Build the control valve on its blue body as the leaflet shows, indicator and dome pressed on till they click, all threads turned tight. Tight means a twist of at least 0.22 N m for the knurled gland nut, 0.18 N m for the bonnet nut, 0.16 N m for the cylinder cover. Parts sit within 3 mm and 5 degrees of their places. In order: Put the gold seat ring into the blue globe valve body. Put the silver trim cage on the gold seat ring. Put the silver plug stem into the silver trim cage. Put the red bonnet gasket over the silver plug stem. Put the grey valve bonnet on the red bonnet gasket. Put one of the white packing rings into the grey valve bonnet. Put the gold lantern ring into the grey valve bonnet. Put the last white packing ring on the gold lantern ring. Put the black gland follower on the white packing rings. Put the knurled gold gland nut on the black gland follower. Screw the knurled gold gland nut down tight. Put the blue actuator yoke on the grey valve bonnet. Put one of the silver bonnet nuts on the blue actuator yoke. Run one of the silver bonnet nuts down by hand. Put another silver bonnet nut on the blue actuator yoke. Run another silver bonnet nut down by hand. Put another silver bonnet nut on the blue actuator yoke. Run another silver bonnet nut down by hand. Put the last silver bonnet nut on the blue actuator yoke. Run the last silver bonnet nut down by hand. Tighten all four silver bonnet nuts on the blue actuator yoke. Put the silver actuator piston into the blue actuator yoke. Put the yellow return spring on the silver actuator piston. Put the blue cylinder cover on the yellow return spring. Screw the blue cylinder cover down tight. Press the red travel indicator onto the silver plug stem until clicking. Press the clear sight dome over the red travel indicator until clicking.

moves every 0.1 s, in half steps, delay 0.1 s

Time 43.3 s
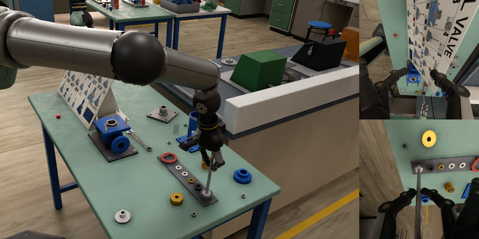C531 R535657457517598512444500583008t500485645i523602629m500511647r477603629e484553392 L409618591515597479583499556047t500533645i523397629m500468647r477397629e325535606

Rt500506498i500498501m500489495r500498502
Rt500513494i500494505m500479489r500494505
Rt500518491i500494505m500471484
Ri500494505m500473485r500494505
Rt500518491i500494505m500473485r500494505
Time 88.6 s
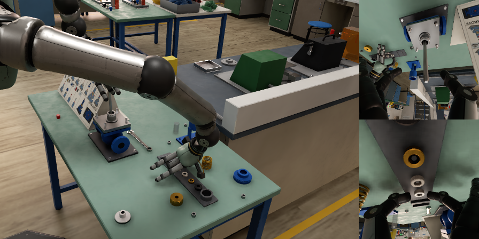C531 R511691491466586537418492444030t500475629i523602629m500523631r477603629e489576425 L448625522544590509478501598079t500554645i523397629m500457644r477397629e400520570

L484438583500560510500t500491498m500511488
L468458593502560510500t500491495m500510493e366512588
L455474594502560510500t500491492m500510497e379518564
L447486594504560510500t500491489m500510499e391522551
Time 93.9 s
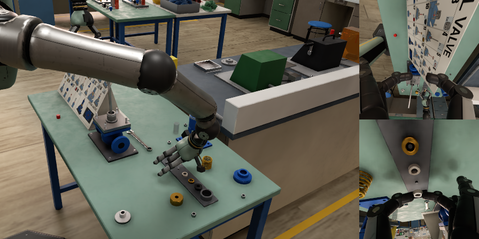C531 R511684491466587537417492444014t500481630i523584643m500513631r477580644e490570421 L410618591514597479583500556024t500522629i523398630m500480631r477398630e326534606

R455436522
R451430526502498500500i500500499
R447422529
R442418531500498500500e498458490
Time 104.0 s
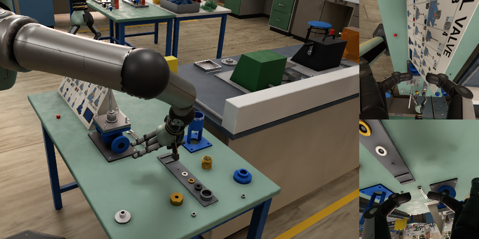C531 R498671488476586545407493465030t500475629i523602629m500523631r477600631e486563399 L410618591514597479583500556024t500522629i523398630m500480631r477398630e326535606

R576546456500514500500
R572544453500512500500
R564538457500510500500
R552530460
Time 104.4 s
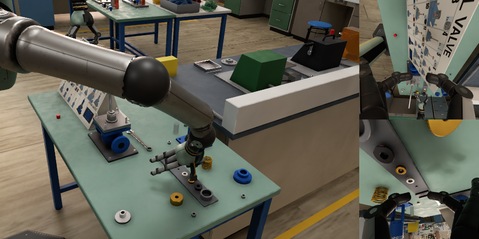C531 R515681479480586547404492474030t500475629i523602629m500523631r477600631e487568401 L410618591514597479583500556024t500522629i523398630m500480631r477398630e326535606

R537520470
R523510481
R510504490
R504500496
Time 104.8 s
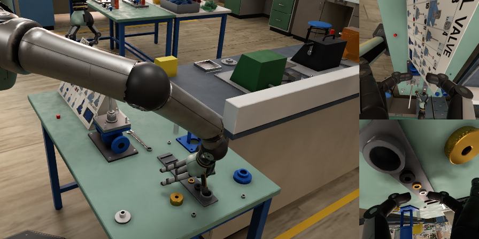C531 R523685474480586547403492475030t500475629i523602629m500523631r477600631e487572403 L410618591514597479583500556024t500522629i523398630m500480631r477398630e326535606

hold
hold
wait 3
R496514504500502498500
R496530508
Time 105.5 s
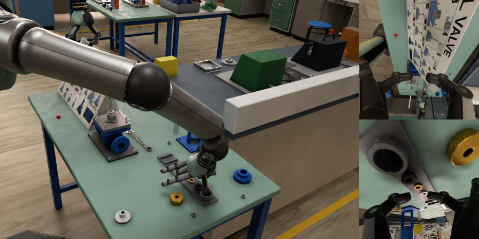C531 R523685473481586547403492475030t500475629i523602629m500523631r477600631e487572404 L410618591514597479583500556024t500522629i523398630m500480631r477398630e326535606

R496526506
R498512502
hold
hold
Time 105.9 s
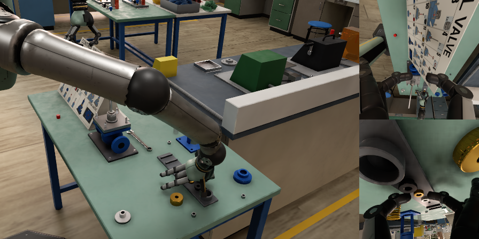C531 R523691475481586547403492476030t500475629i523602629m500523631r477600631e487576406 L410618591514597479583500556024t500522629i523398630m500480631r477398630e326535606

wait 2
Rt500501500m500498500r500502498
Rt500505500m500495500
hold
Rm500495500
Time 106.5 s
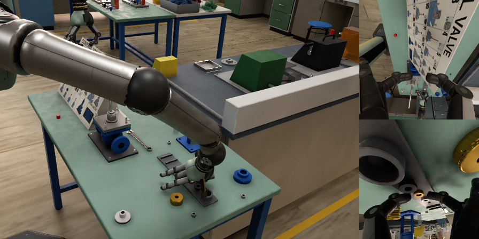C531 R523691475482586547403492476028t500476629i523602629m500522631r477600632e487576406 L410618591514597479583500556024t500522629i523398630m500480631r477398630e326535606

Rt500503500m500495500
Rt500503500m500495500
Rm500495500
Rt500503500m500495500
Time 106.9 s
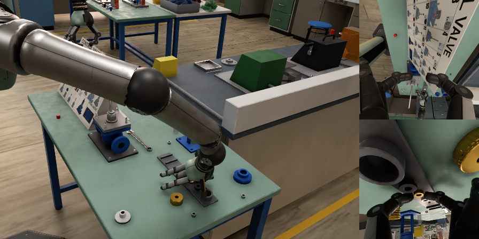C531 R523691475482586547403492476018t500480629i523602629m500516631r477600632e487576406 L410618591514597479583500556024t500522629i523398630m500480631r477398630e326535606

Rt500504500m500495500
Rt500500499m500499499
Rt500501498i500498502m500496497r500502498
Rt500502497i500495504m500495496r500499501
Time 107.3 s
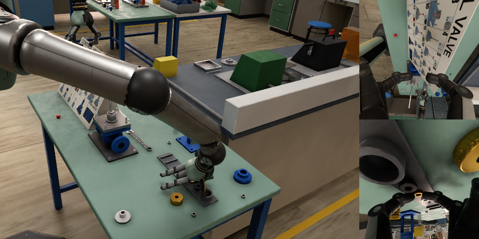C531 R523690475482586547403493476013t500482630i523602629m500513631r477600632e487575406 L410618591514597479583500556024t500522629i523398630m500480631r477398630e326535606

Rt500503498i500494505m500494497r500497503
R498494498i500494505r500495504
R498488498t500502500i500494505m500497499
R498480500i500494505r500498501
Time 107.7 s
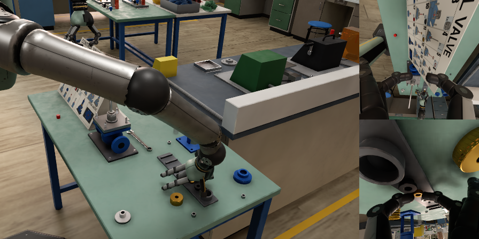C531 R523690475482586547403492476013t500482629i523597634m500513630r477596635e487575405 L410618591514597479583500556024t500522629i523398630m500480631r477398630e326535606

R498474500i500494504
R498476500t500502499i500497502
R498484500r500497502
hold
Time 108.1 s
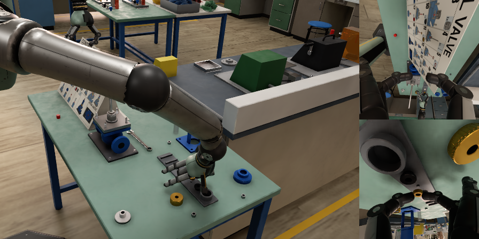C531 R523686475482586547403493476013t500482629i523591638m500513630r477594636e487573404 L410618591514597479583500556024t500522629i523398630m500480631r477398630e326535606

hold
hold
R477478513500498500500
R457458528500496500500
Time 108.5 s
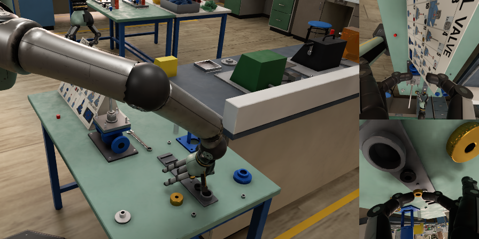C531 R523685475482586547403492476013t500482629i523591638m500513630r477591638e487572403 L410618591514597479583500556024t500522629i523398630m500480631r477398630e326535606

R448448534500496498500e503464488
R444448535500494498500e500466490
R442444537500492500500
R438438541500492500500
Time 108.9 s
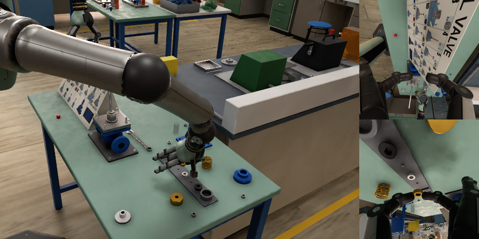C531 R512675481481587546404494473013t500482629i523591638m500513630r477591638e486565399 L410618591514597479583500556024t500522629i523398630m500480631r477398630e326535606

R434432543500492500500
R432430543500490498500
R434426545500488498500
R434426545500490500500
